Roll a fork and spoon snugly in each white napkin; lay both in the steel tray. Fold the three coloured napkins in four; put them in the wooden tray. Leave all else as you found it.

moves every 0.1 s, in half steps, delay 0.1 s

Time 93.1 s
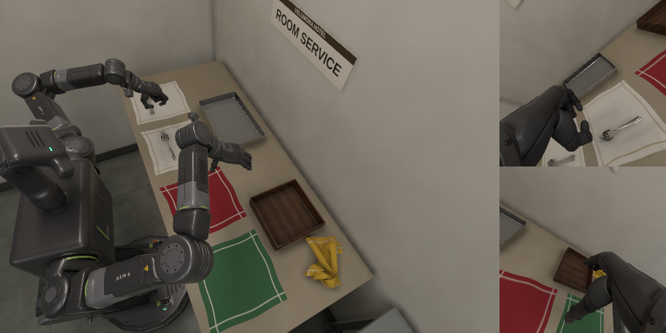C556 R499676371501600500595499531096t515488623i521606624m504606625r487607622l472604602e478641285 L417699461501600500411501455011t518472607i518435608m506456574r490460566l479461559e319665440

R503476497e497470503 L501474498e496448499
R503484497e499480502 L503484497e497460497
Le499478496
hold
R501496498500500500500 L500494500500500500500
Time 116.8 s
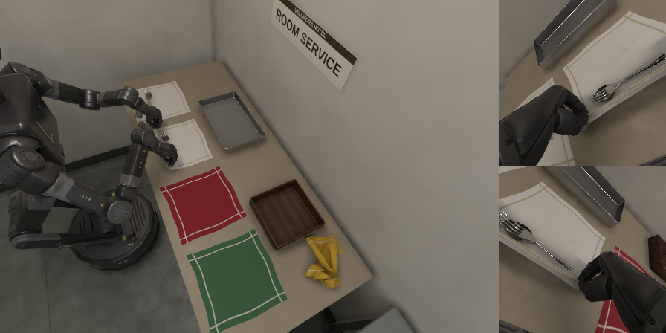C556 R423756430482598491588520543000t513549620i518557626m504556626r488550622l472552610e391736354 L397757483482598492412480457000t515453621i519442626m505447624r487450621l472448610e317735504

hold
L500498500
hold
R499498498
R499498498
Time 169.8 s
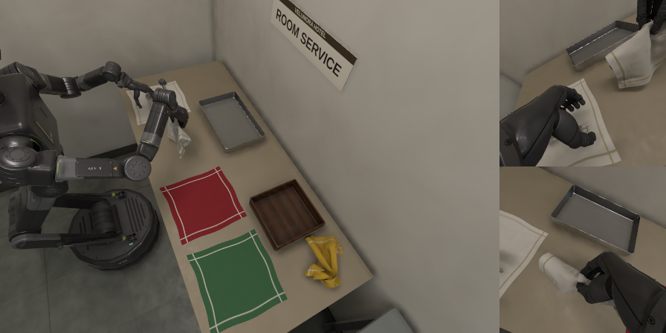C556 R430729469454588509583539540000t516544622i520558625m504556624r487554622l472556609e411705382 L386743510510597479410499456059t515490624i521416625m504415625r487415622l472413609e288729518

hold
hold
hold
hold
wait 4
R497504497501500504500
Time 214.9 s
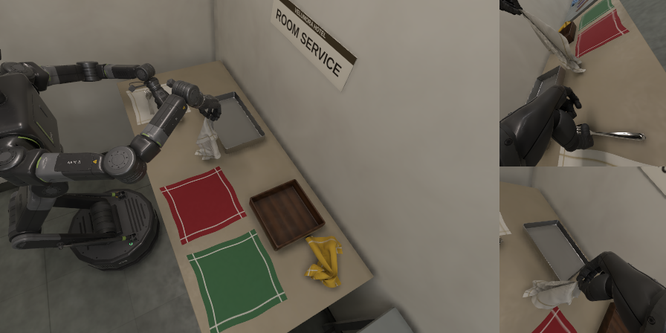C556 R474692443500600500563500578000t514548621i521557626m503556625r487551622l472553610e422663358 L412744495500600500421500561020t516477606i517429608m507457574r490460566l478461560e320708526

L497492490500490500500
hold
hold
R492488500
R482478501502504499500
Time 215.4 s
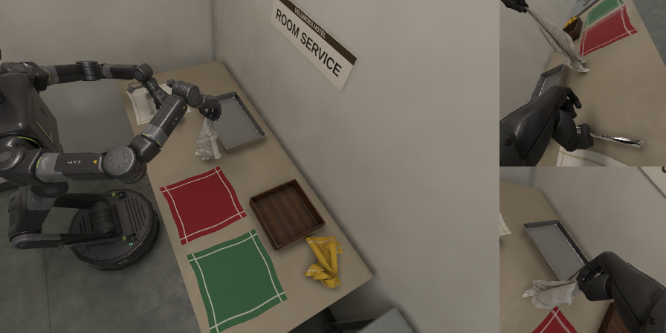C556 R474693443500600500563500578000t514548621i521557626m503556625r487551622l472553610e422663358 L412743493500600500417500556020t516477606i517428608m507457574r490460566l478461560e319708527

R471466502503506497500
R461460502503508497500
R451456503503510497500
R441458504503512497500
R433462504503512497500
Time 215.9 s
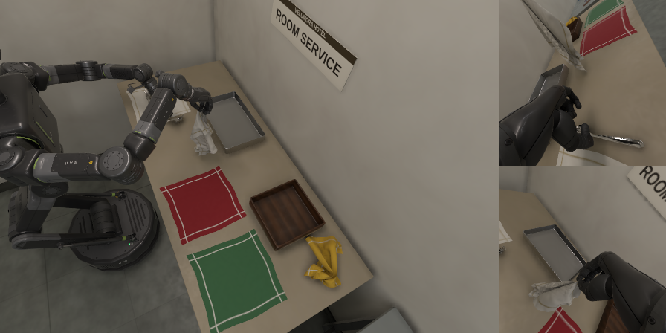C556 R465684444503600503568496573000t514548621i521557626m503556625r487551622l472553610e421659355 L412743493500600500417500556020t516477606i517428608m507457574r490460566l478461560e319708527

R430468503503512495500e494474485
R430472501503512495500
R427478499503510497500
R425484500503510497500
R425492500503512497500
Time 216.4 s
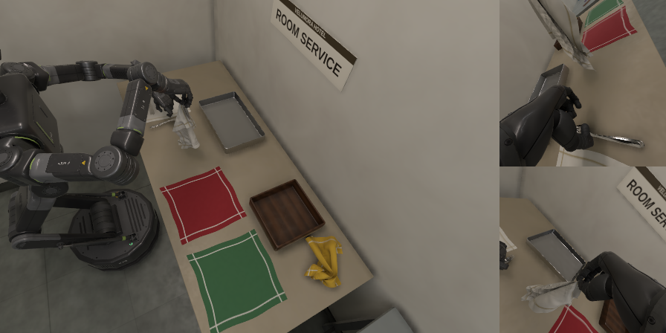C556 R447677445507600505575491565000t514548621i521557626m503556625r487551622l472553610e420653351 L412743493500600500417500556020t516477606i517428608m507457574r490460566l478461560e319708527

R425498500505512496500
R425504498505512496500
R427512497503512495500e498486507
R431518498503510495500
R439524498503510497500
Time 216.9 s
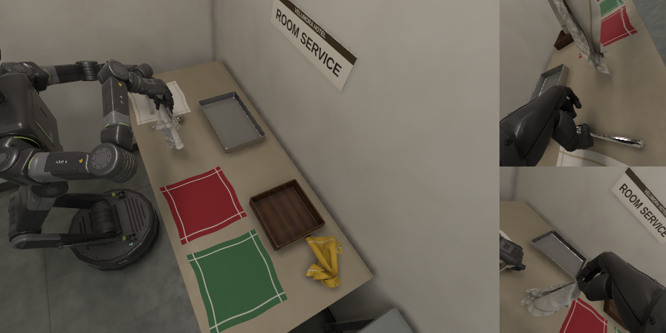C556 R428678445512599508581485556000t514548621i521557626m503556625r487551622l472553610e419651351 L412743493500600500417500556020t516477606i517428608m507457574r490460566l478461560e319708527

R452528499502508499500
R466526499502506499500
R481520499502504499500
R499516502499504498500
R512514507
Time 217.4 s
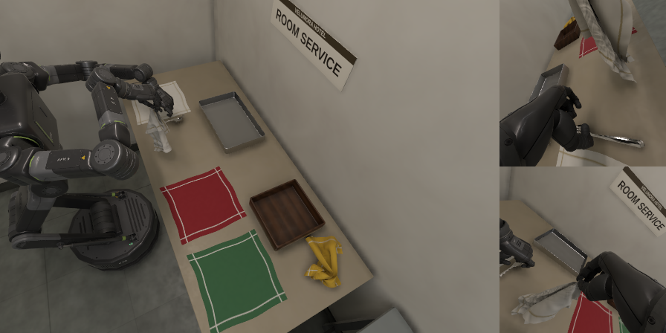C556 R419685445514599510584483551000t514548621i521557626m503556625r487551622l472553610e419651354 L412743494500600500417500556020t516477606i517428608m507457574r490460566l478461560e319708527

R527518513
R536526519500502500500
R543532521e504518514
R546538525500504500500e504518515
R548540524
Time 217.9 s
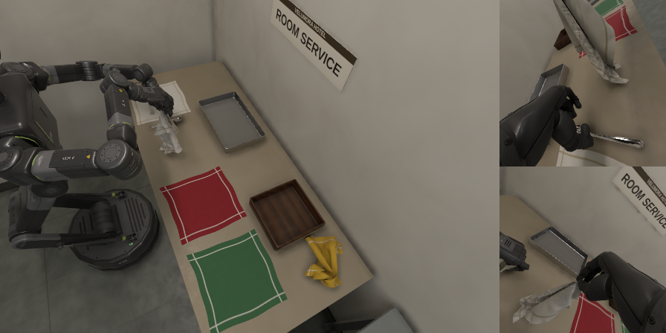C556 R428692450515599508585483549000t514548621i521557626m503556625r487551622l472553610e420655357 L412743493500600500417500556020t516477606i517428608m507457574r490460566l478461560e319708527

R546542523502504499500
R546546523
R544548523500504500500
R541546522
R541546520502504499500
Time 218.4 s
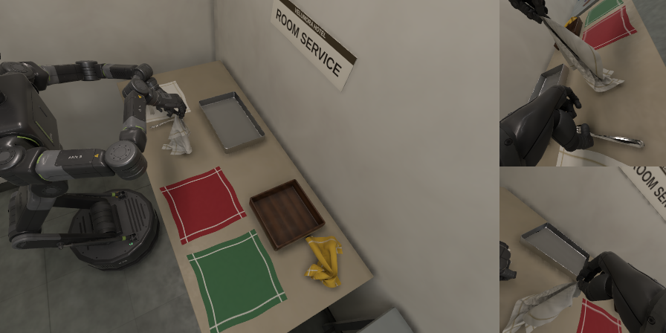C556 R440704457514599507587484547000t514548621i521557626m503556625r487551622l472553610e422662362 L412743493500600500417500556020t516477606i517428608m507457574r490460566l478461560e319708527

R543550519e501522518
R539550520501504498500e500522523
R534544518
R527536513500502500500
R523526508500502500500
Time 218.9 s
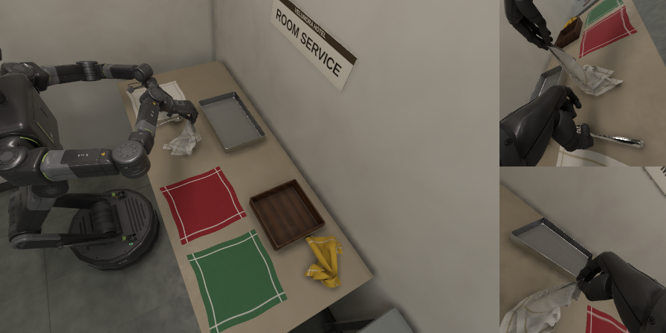C556 R451717463515599508588483544000t514548621i521557626m503556625r487551622l472553610e422669367 L412743494500600500417500556020t516477606i517428608m507457574r490460566l478461560e319708527

R514520506
R507510502
hold
hold
hold
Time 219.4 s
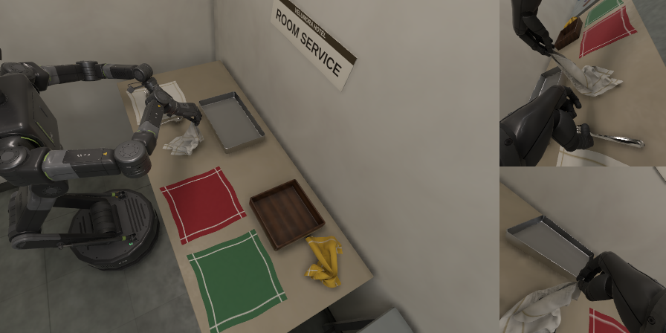C556 R454721464515599507588483544000t514548621i521557626m503556625r487551622l472553610e422672370 L412743494500600500417500556020t516477606i517428608m507457574r490460566l478461560e319708527

hold
hold
hold
hold
hold
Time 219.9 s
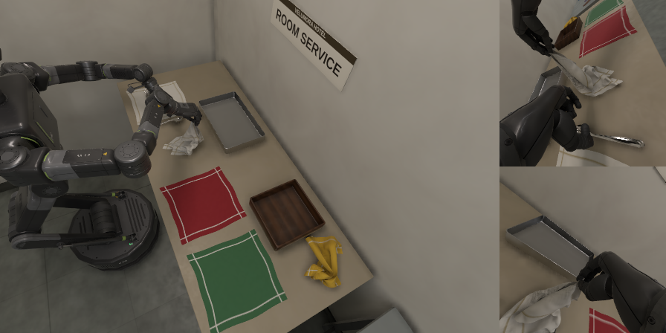C556 R454721464515599507588483544000t514548621i521557626m503556625r487551622l472553610e422672370 L412743494500600500417500556020t516477606i517428608m507457574r490460566l478461560e319708527

R504506501
R512518505
R519532509
R524540510502502499500
R528552511
R530560510e494530522
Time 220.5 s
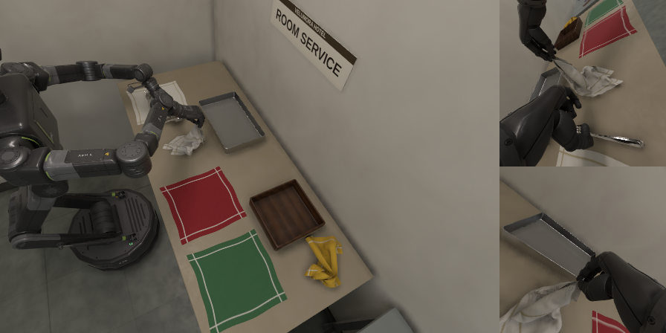C556 R458728466515599508589483543000t514548621i521557626m503556625r487551622l472553610e421676372 L412743494500600500417500556020t516477606i517428608m507457574r490460566l478461560e319708527

R528564511e492530523
R525564508e490534524
R520566505e489538522
R518566503501500498500e489538520
R513562501
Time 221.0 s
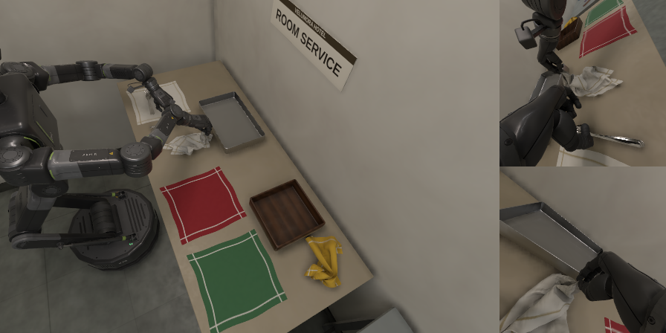C556 R465745469515599508589483543000t514548621i521557626m503556625r487551622l472553610e419684378 L412743494500600500417500556020t516477606i517428608m507457574r490460566l478461560e319708527

R508550500
R503536497
R499526498
R499512498
hold
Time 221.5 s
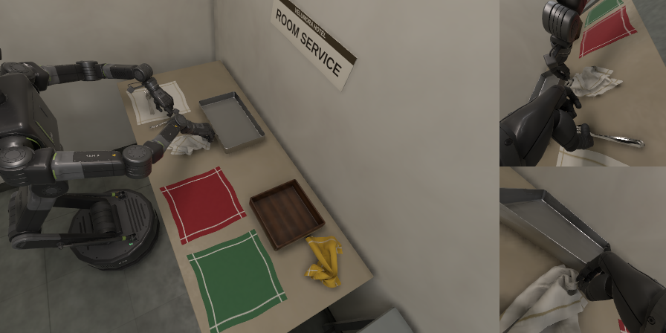C556 R467758469516598508589482543000t514548621i521557626m503556625r487551622l472553610e417692381 L412743494500600500417500556020t516477606i517428608m507457574r490460566l478461560e319708527

hold
R499498496
hold
Rt504513493i499487494m501495497r500503500l500503500
Rt502496500i500497498m501501499r500508500l499508500
Rt501485503i500504500m500506500r500510500l500508500
Rt501482504i500505500r500508500l500505499
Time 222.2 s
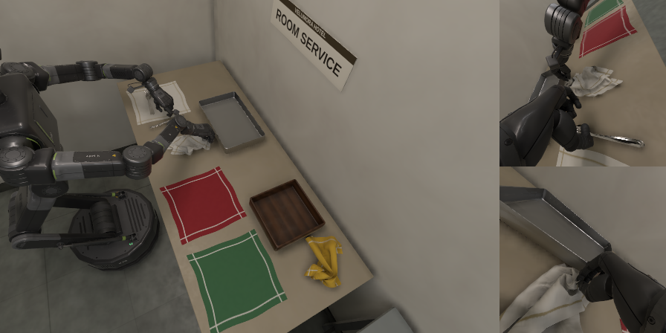C556 R467758469516598508589482543000t514546621i521558625m504557625r487556621l472557610e417692381 L412743494500600500417500556020t516477606i517428608m507457574r490460566l478461560e319708527

Rt501484503i500506501m500505501r500505500l501506500
Rt500494501i500502500m500502500
Rt500499500
Rt500499500i500502500m500502500r500503500l500503500
R499494498t500494500i500508500m500507500r500508500l500508500
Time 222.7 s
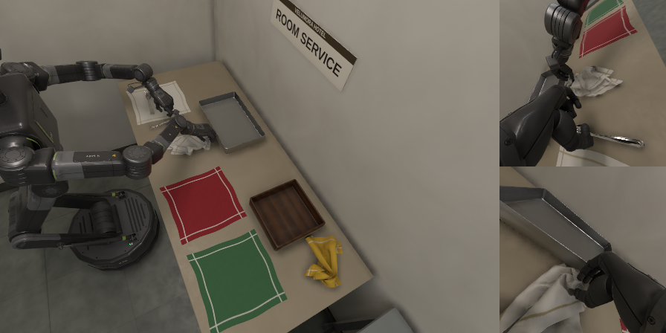C556 R467758469516598508589482543017t515530624i521562625m504563625r487562621l473565610e417692381 L412743494500600500417500556020t516477606i517428608m507457574r490460566l478461560e319708527

R499490498t500498500i500503500m500503500r500503500l500503500
R499484498t500494500i500506500m500506500r500506500l500506500
R498476494t500498500i500502500m500502500r500502500l500502500
R496450478501500504500t500492500i500507500m500507500r500508500l500507500
R491426461502500508500t500498500i500502500m500502500r500502500l500502500e521454449
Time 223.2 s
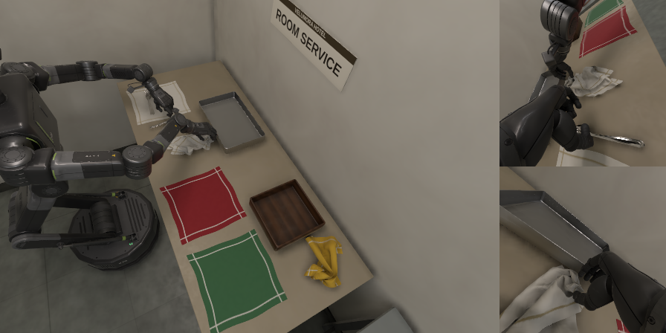C556 R467755468516598508589482543030t515524624i521570625m504570625r487570622l473572610e417691380 L412743494500600500417500556020t516477606i517428608m507457574r490460566l478461560e319708527

R487424437503500510500t500495500i500504500m500504500r500504500l500504500e523450425
R479440423501500510500t500498500e516460415
R474458412501500512500e509474406
R471470408501498512500t501500500i500499500m500499500r501500500l500500499e503480404
R469486403501498512500i500499500m500499500r500499500e495486400
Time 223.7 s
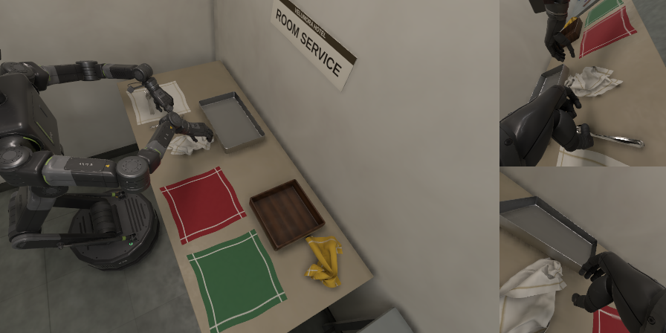C556 R462739451507599510590489542040t515520624i521574625m504574625r487575622l473577610e422681361 L412743493500600500417500556020t516477606i517428608m507457574r490460566l478461560e319708527

R468492405501498510500t500501500m500501500l500499500
R466500406501500510500i500499500m500499500r500499500
R464508408501500512500i500499500m500501500r500499500l500498500
R468512420503500510500t500505499i500498500m500499500r500499500
R471516433502498508500t500502500m500498500r500498500
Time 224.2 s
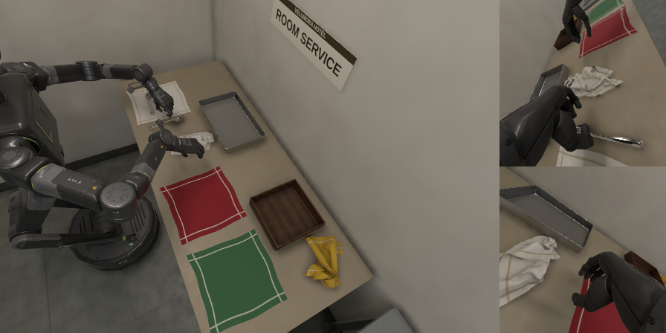C556 R454739426498599512590497543038t515521624i521572625m504574625r487573622l473575609e418679335 L412743493500600500417500556020t516477606i517428608m507457574r490460566l478461560e319708527

R478516450500500506500t500503500m500499500
R484512465499500504500t500507499i500496499m500498500r500499500
R489506482t500499500i500500501
Ri500501500
hold
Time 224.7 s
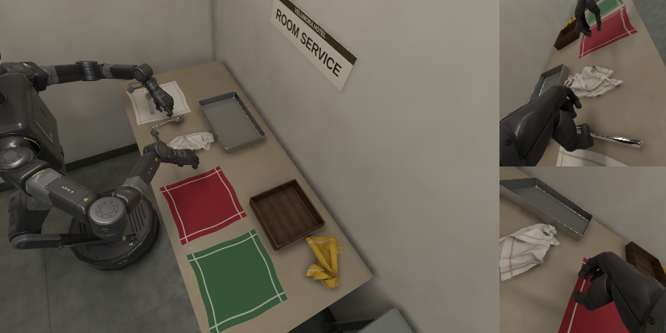C556 R449742416494599512590500543030t515525624i521570626m504571625r487572622l473574609e413680323 L412743493500600500417500556020t516477606i517428608m507457574r490460566l478461560e319708527

hold
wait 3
R499498502
hold
hold
hold
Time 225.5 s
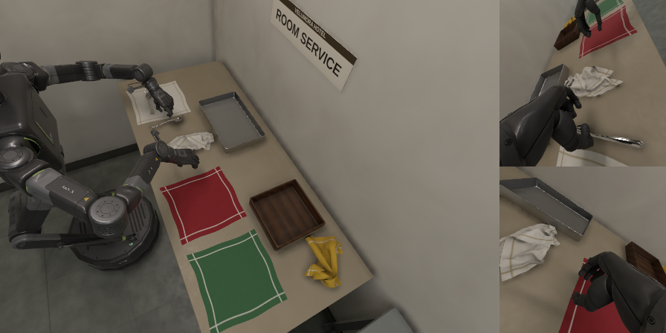C556 R449742417494599512590500543034t515522624i521571625m504571625r487572622l473574609e414680324 L412743493500600500417500556020t516477606i517428608m507457574r490460566l478461560e319708527

Lt500501502i500499502m500500501
Lt501506509i499492511m499499512r500500503l501501501
Lt503517517i501479517m498489532r500499525l502503513
Lt500527515i503473513m498460546r498474551l499491538
Lt500528507i504479505m498441537r496443551l493459547
Lt498517501i504491501m499449518r497441529l492435528
Lt498507499i502497500m500477502r500458505l493449506
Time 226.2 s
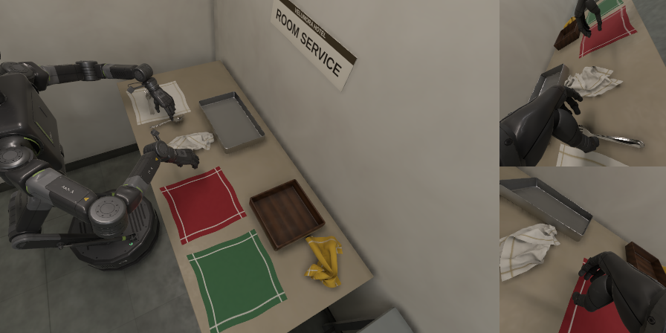C556 R449742417494599512590500543034t515522624i521571625m504571625r487572622l473574609e414680324 L412743493500600500417500556078t517504624i519400625m504422623r487437617l478452599e319708527

Lt498503499i501497499m500491499r501482498l500476495
Lr501492499l500490495
Lt499493501i500504500m500503500r500501499l501505502
R495498505500502500500 L494498500498496501500t500487501i500511501m500511500r500508500
R491500513500506500500e509496516 L490498503498490501500t500483501i500516501m500513500r500511500l500506503
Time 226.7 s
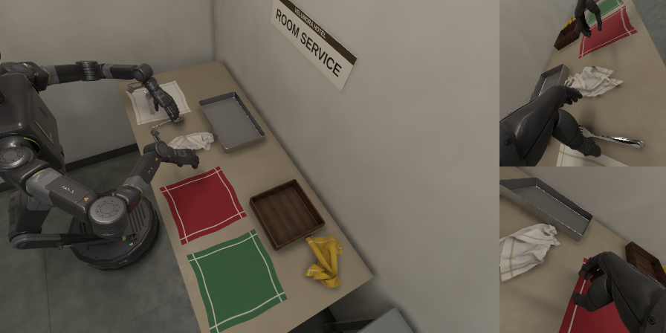C556 R449742417494599512590500543034t515522624i521571625m504571625r487572622l473574609e414680324 L412743493500600500417500556096t515510623i521396624m504395625r487395622l472399604e319708527

R484502523498508501500 L487498506498484501500t500491500i500512500m500512500r500512500l500505502
R482502532496510499500 L483500507496480501500t500493500i500506500m500505500r500511500l500507502
R478504539496512499500 L481498505496476501500t500495500i500504500m500505500r500504500
R474508542496516499500 L477500506496472501500t500494500i500505500m500505500r500505500l500505501
R474510542496516499500 L477498506496472499500m500505500r500504500
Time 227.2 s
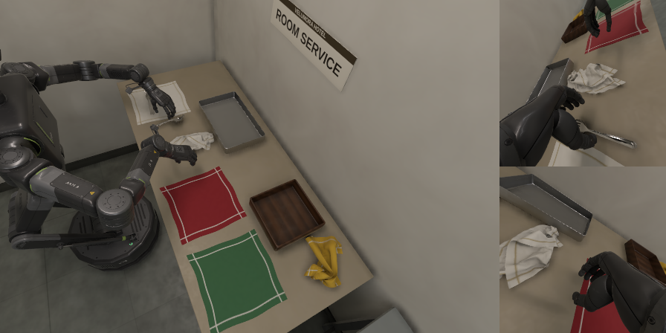C556 R446744423495599510593501536034t515522624i521571625m504571625r487572622l473574609e417681331 L409743494499600497410500543067t515493624i521413625m504411625r487411622l472412609e315709528

R476510542495516497500 L477500508496472499500t500496500i500504500m500505500l500504500
R476512542495516497500 L477498508494470502500t500498500i500501500m500501500r500505500
R476512542496516499500 L477498506494470502500t500491500i500505500m500502500r500506500l500503500
R474514540496516499500e507510564 L477498506496472501500t500497500i500503500m500504500r500503500l500502500
R476516540496516499500e504510567 L477500506496472501500t500494500i500504500m500503500r500504500l500503500
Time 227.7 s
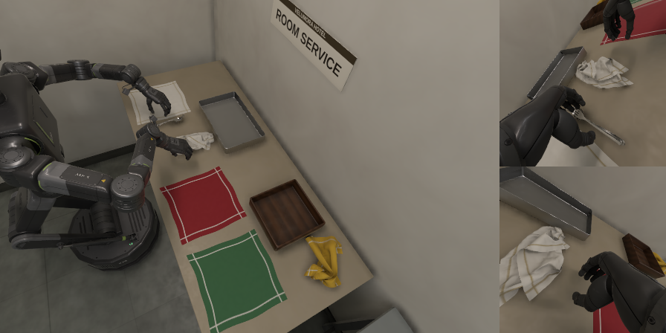C556 R440747435497600507598501522034t515522624i521571625m504571625r487572622l473574609e420685347 L403743496500600493402501517054t515487624i521418625m504416625r488418622l472417609e307710530

R478518539496516499500e501514564 L479498506496472501500t500501500i500501500m500501500r500502500l500501500
R477522537496516499500e497518563 L477500506496472501500t500498500i500504500m500505500r500505500l500503500
R479524537496516499500 L477500506496470501500
R478526535496516499500 L477498506496470501500t500496500i500504500m500505500r500505500l500505500
R481526530496514499500 L479498506496474501500t500499500i500501500m501500500
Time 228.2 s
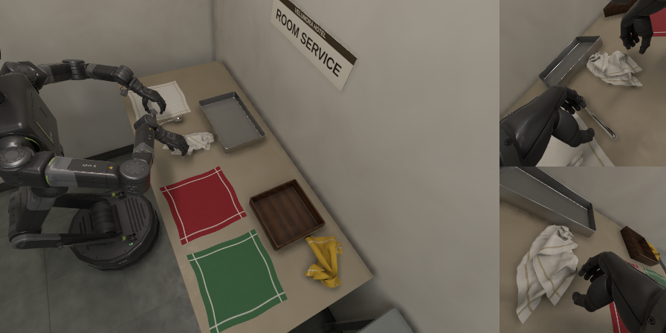C556 R434753445499600503600501507034t515522624i521571625m504571625r487572622l473574609e420689364 L397744498502599489400501491044t515483624i521424625m504423625r488423622l472421609e300710531

R485522523498512499500 L483498505496478501500t500491499i500505500m500502500r500504500l500504500
R490518515498508499500 L488498501498484501500t500498500i500503500m500504500
R492514508499506498500 L492498500498488501500t500493499i500504500m500503500
R497506503 Lt500502500i501500500m500501500
R498502501500502500500 L498498499t500497500i500502500m500501500
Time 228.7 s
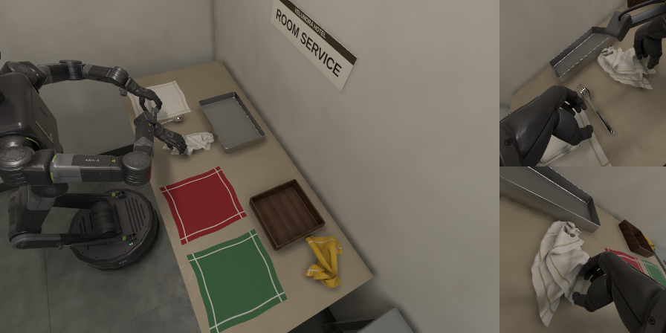C556 R431759451500600500600500497034t515522624i521571625m504571625r487572622l473574609e418694375 L394744500504599486404500473034t515477624i521429625m504427625r488428622l472426609e297711531

Lt500489498i500506499m500504499
Lt500500501i500501500m500501500
Lt500505501i500498500
Li500496501
R501498496 L499498496
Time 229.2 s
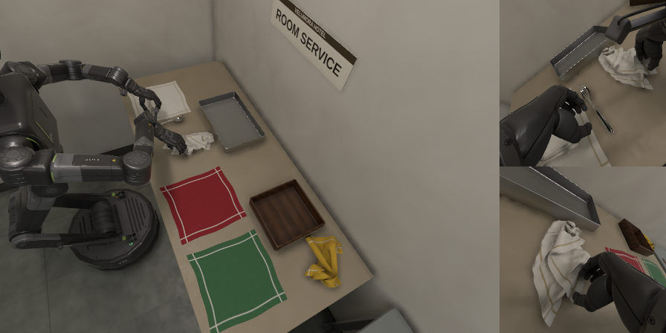C556 R430759451500600500600500496034t515522624i521571625m504571625r487572622l473574609e417694375 L393744500503599486404499472029t515474624i521431625m504429625r488428622l472426609e297711531

L500498494
hold
R499498496
hold
hold
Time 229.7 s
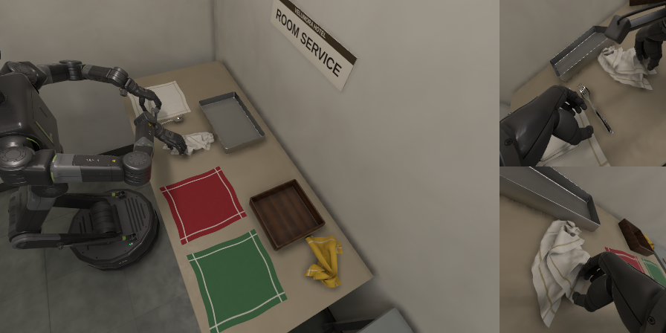C556 R431759451500600500600500496034t515522624i521571625m504571625r487572622l473574609e417694375 L394744500503599486404499472034t515478624i521429626m504428625r488428622l472426609e297712530

R499504496
R497510497
R497514497
R497512497
R499512496
